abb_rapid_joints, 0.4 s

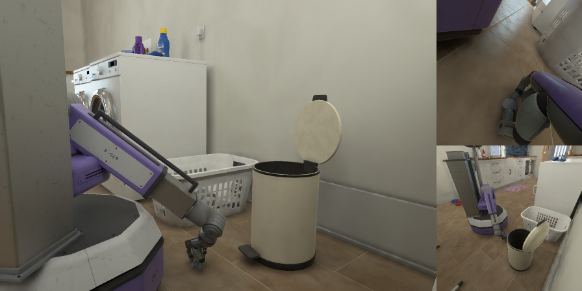R joints 76 52 104 35 -73 -132, 237 -364 -2, 0 0 -100, 79 62 0, 2, tips 18 33 103, 18 68 104, 7 32 76, -8 29 69, -17 30 59. Torso joints 61. Camera -727 -575 582, 98 13 -14, 14 -99 1
MoveAbsJ [76.3,51.6,104.1,35.1,-72.6,-131.6], vmax, fine, tool0;
g_MoveTo 1.7;
Set_thumb [17.5,33.4,102.6];
Set_index [17.6,68.4,104.0];
Set_middle [6.7,31.8,75.5];
Set_ring [-8.2,28.7,68.8];
Set_little [-16.7,29.8,59.2];
Set_torso [61.2];

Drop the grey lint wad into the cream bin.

MoveAbsJ [77.0,57.8,64.3,37.3,-74.7,-123.6], vmax, fine, tool0;
g_MoveTo 0.1;
Set_thumb [17.6,34.7,102.0];
Set_index [17.6,67.2,104.0];
Set_middle [6.7,32.6,73.3];
Set_ring [-8.1,29.4,65.9];
Set_little [-16.8,30.9,59.6];
